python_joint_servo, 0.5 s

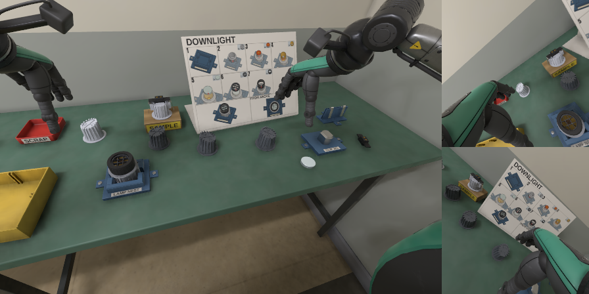R joints 9 84 18 124 -104 78 -147, 455 -347 1044, 0 0 -100, 100 0 0, 96, tips 15 -12 123, 21 106 124, 4 106 125, -13 107 122, -28 104 102. L joints 82 39 -53 104 52 -97 50, 563 136 1058, 0 0 -100, -100 0 0, 96, tips 15 12 123, 21 -106 124, 4 -106 125, -13 -107 122, -28 -104 102. Torso joints 230. Base. Camera 143 -31 1286, 67 -29 -68, -36 -93 5
right.servo_j([0.157, 1.467, 0.323, 2.171, -1.819, 1.366, -2.563])
right.gripper.move(0.096)
right.move_thumb(0.015, -0.012, 0.123)
right.move_index(0.021, 0.106, 0.124)
right.move_middle(0.004, 0.106, 0.125)
right.move_ring(-0.013, 0.107, 0.122)
right.move_little(-0.028, 0.104, 0.102)
left.servo_j([1.438, 0.678, -0.927, 1.821, 0.912, -1.691, 0.869])
left.gripper.move(0.096)
left.move_thumb(0.015, 0.012, 0.123)
left.move_index(0.021, -0.106, 0.124)
left.move_middle(0.004, -0.106, 0.125)
left.move_ring(-0.013, -0.107, 0.122)
left.move_little(-0.028, -0.104, 0.102)
torso.move(0.230)
base.move(0.000, 0.000, 0.000)

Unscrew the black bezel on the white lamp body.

right.servo_j([0.155, 1.457, 0.328, 2.170, -1.823, 1.373, -2.570])
left.servo_j([1.440, 0.676, -0.928, 1.822, 0.910, -1.693, 0.872])
base.move(0.010, 0.029, -0.094)
